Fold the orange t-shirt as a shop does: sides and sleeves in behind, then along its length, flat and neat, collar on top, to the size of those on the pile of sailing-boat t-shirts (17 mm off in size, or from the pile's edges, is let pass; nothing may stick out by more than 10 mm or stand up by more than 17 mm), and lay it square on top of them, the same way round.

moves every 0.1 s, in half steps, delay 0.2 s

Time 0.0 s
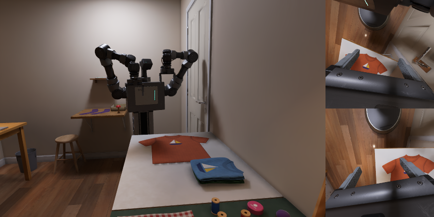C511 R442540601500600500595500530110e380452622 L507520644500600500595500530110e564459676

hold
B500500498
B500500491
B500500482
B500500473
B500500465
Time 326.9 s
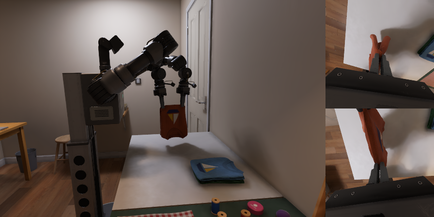C511 R497552538510599502529499404004e501463478 L528552548491600496529499404007e490469594

R517486478498466500500 L500486514498468500500e491494523
R517488480498468498500 L498488512498468500500e487486521
R517490480498470498500 L499490510498470500500
R516492482498472498500 L497492512498472500500
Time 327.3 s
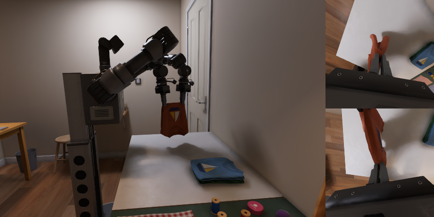C511 R500549533510600503551498414004e501461472 L529549550493600493550498414007e489468599

R518496484498474500500 L497496510498474500500
R518498486498474500500 L497496508500474498500
R518496486498474498500 L497496508500474498500
R518496486498474498500 L497496506498474500500
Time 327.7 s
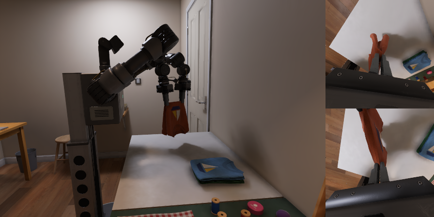C511 R504548530510599504567496426004e501460467 L528548552495599490567496426007e488468604

R518496486498474498500 L495496505498474500500
R520498488498474498500 L495498505498474498500
R522498489498474498500e496494481 L495498505498474498500
R522496489500472498500 L495498505498474498500
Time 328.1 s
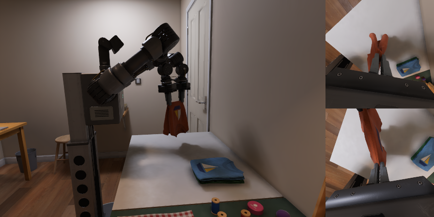C511 R507547527510599505579494439004e502460464 L528547554498599489580495440007e487469608

R522496489500474498500 L496496503498474498500
R522496489498474498500 L494496503500474498500
R522498489498474498500 L494498501500474498500e491488509
R521498491498474498500 L494498501498474498500e487480506
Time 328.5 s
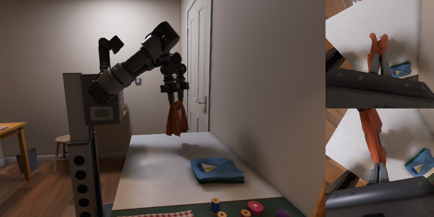C511 R512547524511599506589493455004e501459460 L527546554502599488589493456007e487470612

R523498491501474496500 L494496501498472498500
R523498491501472496500e506508485 L494498501498472498500
R525498491499472496500e508510485 L494498499500474498500
R525498493498474498500e505508489 L494498499500474498500
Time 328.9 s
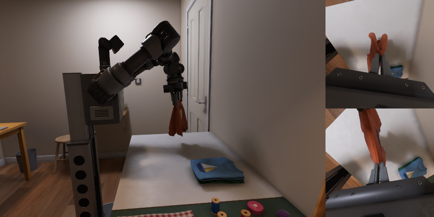C511 R517546522511599508596491473004e502460457 L526546555506599488596491474007e485468613

R525498495500474498500e501504490 L494498497500474498500
R523498495501474496500 L492498497498474498500
R523498495501472496500 L493498495501474496500
R525498495501474496500 L492498497501474496500
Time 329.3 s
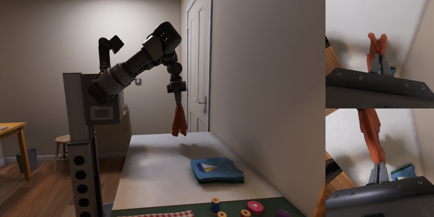C511 R522546521511599509599489492004e503461455 L525546555509599489599490493006e485468614

R525498497500476498500 L495498495500476498500
R523500497500476498500 L495500495500476498500
R518500498501478496500 L497500496500480498500e499492492
R516500498501482496500 L497500496500482498500
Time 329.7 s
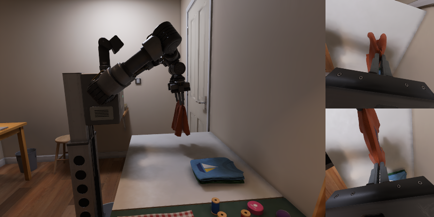C511 R527546520511599512599487510004e503462453 L523545554513599491599488511006e485468613

R514498500500484498500 L497498496500484498500e493486489
R512500500500486498500 L495500495500486498500
R510500499500488498500 L497498496500488498500e491484489
R508498501500490498500 L498500498500490500500
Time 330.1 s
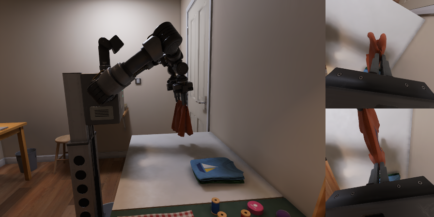C511 R530546520512598514596486523004e503462453 L523545553516598493596486523006e484465611

R506498501500492500500 L498500498500494500500
L498500498500496500500
hold
hold
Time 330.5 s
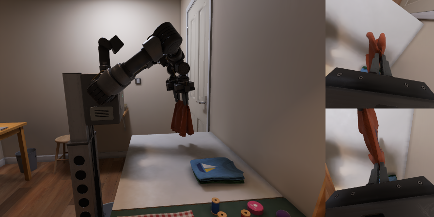C511 R532546520511598514594485529004e504462452 L522546552517598494595486529006e484464610

hold
hold
R500500500
hold
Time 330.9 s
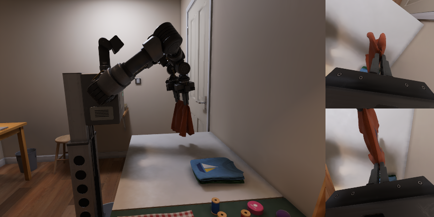C511 R532546520511598514594485529004e504462452 L522545552517598495594485530006e484464610

hold
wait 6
B497500497
B487500485
L498498500 B472501467
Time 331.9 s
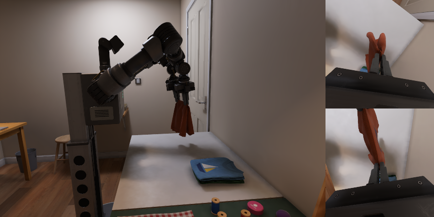C511 R532546520511598514595485529004e503463452 L522546552517598495594486529006e483464610

R491496493 L493494495 B457502450
L485492490 B449503441
R485492492 B447503441
B453502448
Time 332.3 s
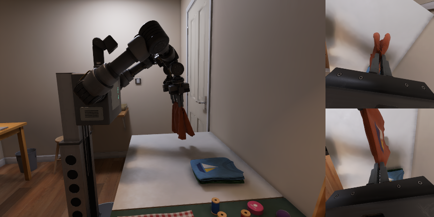C511 R515546501513598513598485516004e477463438 L510546534515599492598486517006e478464597

B465501463
B483500481
R513506506 B496500492
R512506503 L512504503 B502500490
